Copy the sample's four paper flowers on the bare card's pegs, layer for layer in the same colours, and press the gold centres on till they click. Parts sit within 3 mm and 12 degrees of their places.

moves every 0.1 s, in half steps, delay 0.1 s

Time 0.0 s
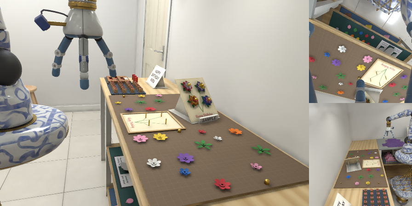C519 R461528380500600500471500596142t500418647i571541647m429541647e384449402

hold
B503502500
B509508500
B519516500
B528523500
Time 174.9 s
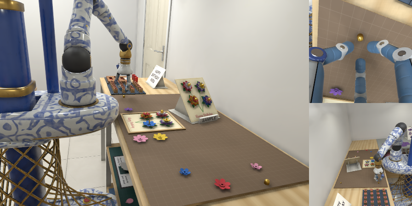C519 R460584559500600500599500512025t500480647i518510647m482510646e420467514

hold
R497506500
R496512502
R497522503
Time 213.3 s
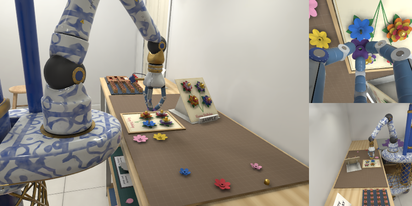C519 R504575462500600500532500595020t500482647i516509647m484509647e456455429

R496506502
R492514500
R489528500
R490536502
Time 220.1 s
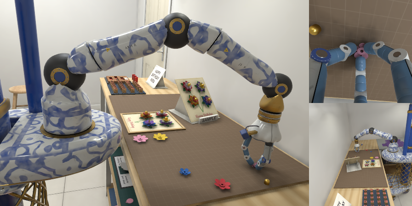C519 R590594398500600500505500600015t500485647i513507647m486508648e516499408

hold
Rt500503499i496498498
hold
hold
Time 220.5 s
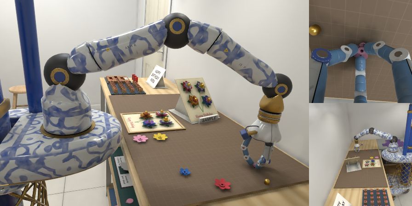C519 R590594398500600500505500600014t500487646i514507646m486508647e516499408

R500490500
R499480501e496492507
R494464503e491482510
R489450509500498500500
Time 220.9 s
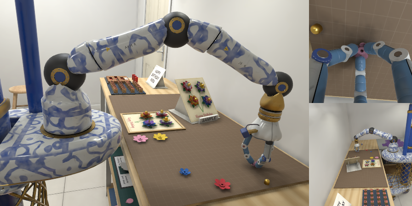C519 R590591399500600500505500600014t500487646i514507646m486508647e515497409

R471442522
R451442536500496500500
R433452550500494500500
R420466557500494503500
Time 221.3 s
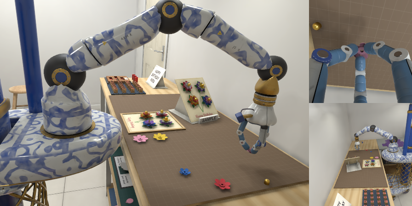C519 R582579404501600500503500600014t500487646i514507646m486508647e505483414

R413478562500494503500
R411488565499492501500
R411494565499490501500
R412498566501490501500
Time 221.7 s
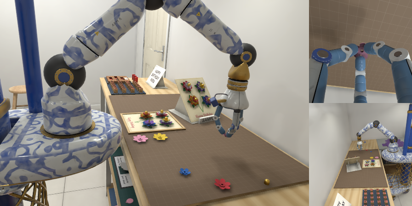C519 R564575417501600500498500600014t500487646i514507646m486508647e492470420

R412500566501490501500e442462522
R411500565500490503500
R411498565500490503500
R412498563500490503500
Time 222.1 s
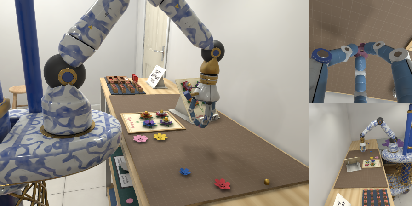C519 R545575431500600500490500600014t500487646i514507646m486508647e479462423

R414500565499490501500
R412500566500490500500
R411500565501492501500
R413498562501492501500
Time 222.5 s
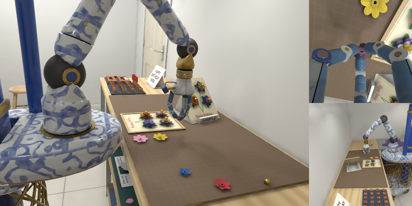C519 R526575445501600500483500599014t500487646i514507646m486508647e467457424

R420498560
R426500554499496501500
R437500545500496503500
R451500536501496501500
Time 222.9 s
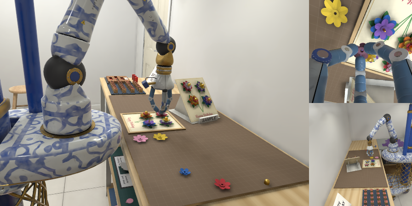C519 R508575458501600500479501598014t500487646i514507646m486508647e460455425

R466500526
R478500518
R490500507
hold
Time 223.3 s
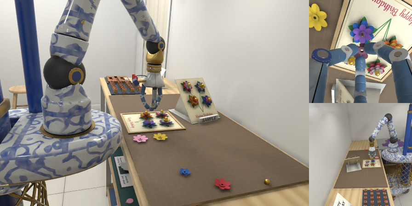C519 R502575463500600500478500598014t500487646i514507646m486508647e458454425

hold
R500498500
R500500500500498500500
R499506499500496500500
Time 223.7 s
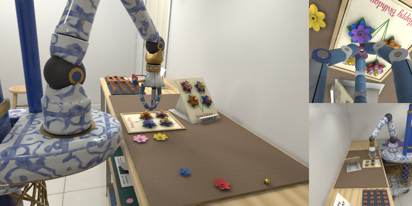C519 R502575463500600500478500598014t500487646i514507646m486508647e458454425

R500514497500492500500
R498524496500484500500
R498532496500478500500
R499534499500480500500
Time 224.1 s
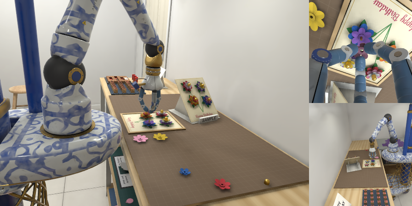C519 R501579462500600500469500595014t500487646i514507646m486508647e459455427

R501532499500488500500e514512523
R500528500500494500500
R499526499
R499522499
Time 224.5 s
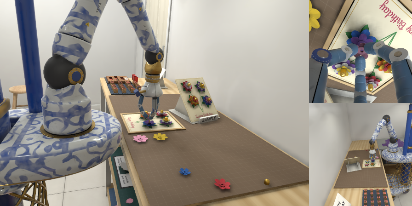C519 R501586462500600500462500592013t500487646i514507646m486507647e463458432

R500516500m504498498
R500508500t500499500i499500499m502500499
Rt500493500i504503499m497503499
R500500500t500489500i507505500m493505500
